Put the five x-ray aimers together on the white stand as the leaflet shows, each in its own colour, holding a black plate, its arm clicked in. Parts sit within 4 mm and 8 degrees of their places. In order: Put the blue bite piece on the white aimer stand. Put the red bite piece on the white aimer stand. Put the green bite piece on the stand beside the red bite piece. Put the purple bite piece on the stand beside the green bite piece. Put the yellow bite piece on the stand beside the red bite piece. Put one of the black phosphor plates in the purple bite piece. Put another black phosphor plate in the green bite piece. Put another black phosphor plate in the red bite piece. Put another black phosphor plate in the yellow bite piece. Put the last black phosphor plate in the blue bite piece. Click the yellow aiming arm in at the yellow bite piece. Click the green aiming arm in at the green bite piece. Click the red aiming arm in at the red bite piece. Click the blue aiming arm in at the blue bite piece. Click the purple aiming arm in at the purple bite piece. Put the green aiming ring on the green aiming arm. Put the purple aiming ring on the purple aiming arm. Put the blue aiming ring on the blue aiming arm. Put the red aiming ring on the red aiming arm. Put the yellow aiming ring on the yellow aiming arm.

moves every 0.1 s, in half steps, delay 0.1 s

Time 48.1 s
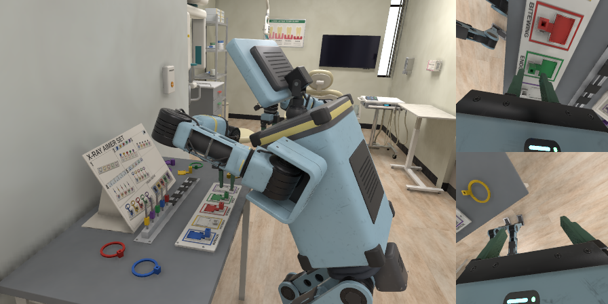C520 R552612615500600499552501585110e626577624 L500635524499600499402499521032e460559463

hold
hold
hold
B500498503
B500495511
B500489522
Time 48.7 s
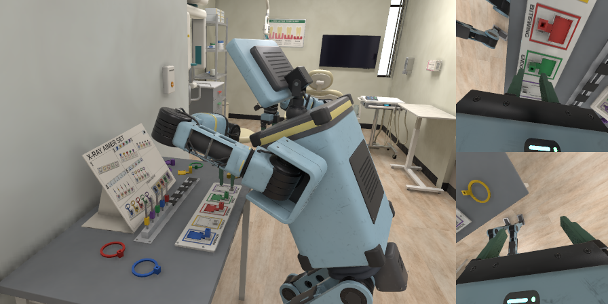C520 R552612615500600499552501585110e626577624 L500633524499600499402500521032e460559463

B500483533
B500478543
B501475552
B501471560
B501468566
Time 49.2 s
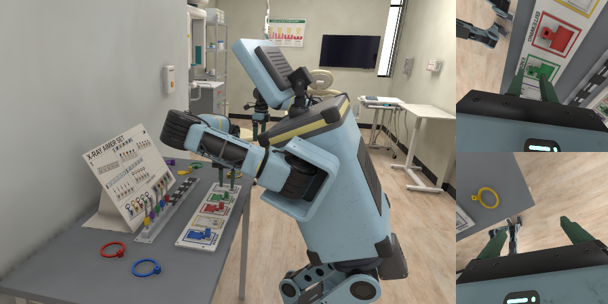C520 R539612618500600499540501592110e610577637 L499633521500600499400500507032e468559455

B502466570
B502465571
B502465571
B502466570
B501468566
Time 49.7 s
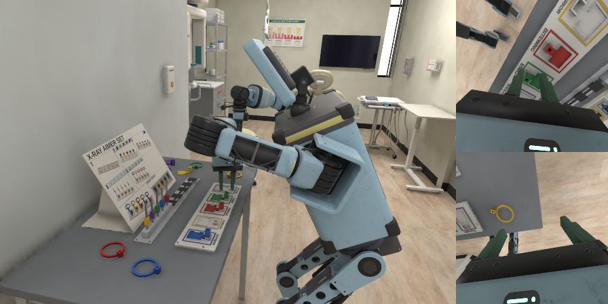C520 R509612619500600499511501599110e568577659 L500633514500600499403500477032e492559440

B501471560
B501474554
B501478545
B500483534
B500488524
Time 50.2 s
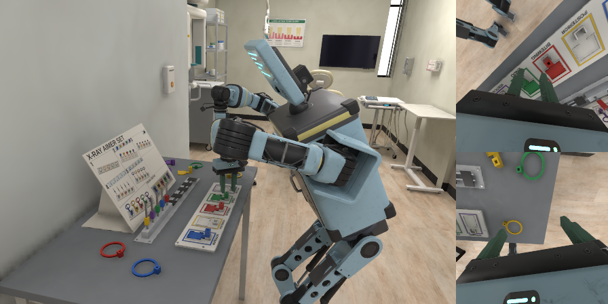C520 R490612614500600499492501600110e544577664 L501633510500600499409500459032e506559436

B500494513
hold
hold
hold
hold
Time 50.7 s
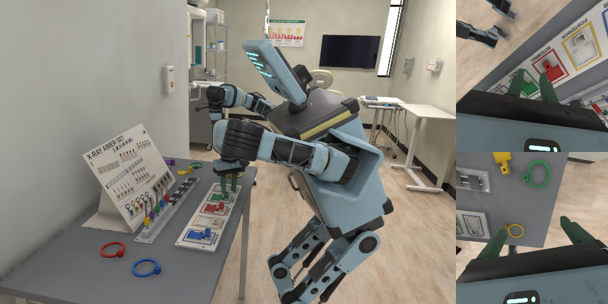C520 R486612612500600499487501599110e538577665 L502633508500600499411500455032e509559436

hold
R483504501500506500460 L502492480500508500500
R463508503500514500460 L503482455500520500500
R436518505500528500460 L505470424500542500500
R414526509500540500460 L509462398500560500500
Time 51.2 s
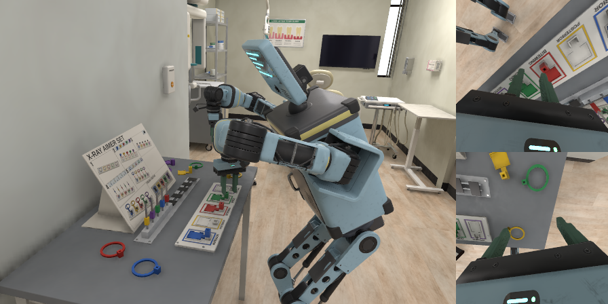C520 R482613613500600499492501600089e536576664 L502632504500600499408500461032e512558431

R400530511500548500460 L511460384500570500500e574498391
R395534509500550500472 L510462380498578499500
R396536510502548501500 L509464381498580499500
R398538510501548503500e438496456 L511468384499578497500
R403538510501544503500e441498453 L511472384499578497500e593534422
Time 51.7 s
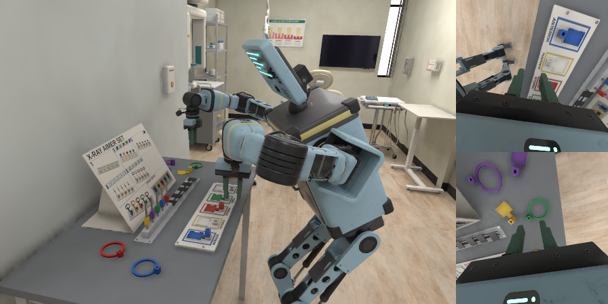C520 R455621616501600499535500594032e520576655 L505621473499600499404499527032e532561402

R407542509501542503500e441506448 L510474386498576499500
R422552507500538500500e446516450 L511478388498574499500
R437554506499534502500e459516458 L509478390498574499500
R459554504501526503500 L509482390499570497500
R480544502501514503500 L511486390499566497500
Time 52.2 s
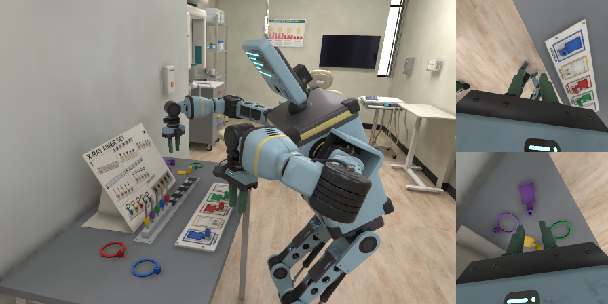C520 R433634618501600499568500574032e505578642 L509614442499600500446500584032e558570385

R496528501 L509490402498556499500
R500512500499502502500 L505494430500536500500
L502496461500520500500
L500498485
R500502500
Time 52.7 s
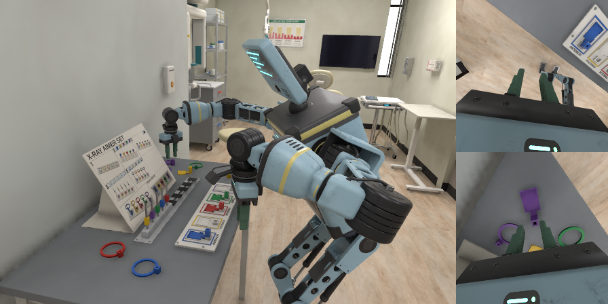C520 R430641618500600499573501569032e503581640 L511612421499600501487499599032e574576380

hold
R500500500
R501502503
R506506506
R508512509
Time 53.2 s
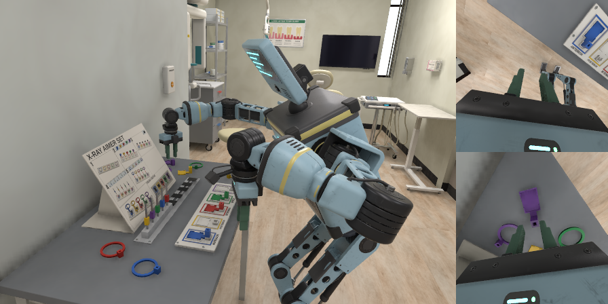C520 R431642619500600499572501569032e504581641 L511612420499600500487500599032e574576380

R505516506
R500520500
R501524498
R501522498
R500516500
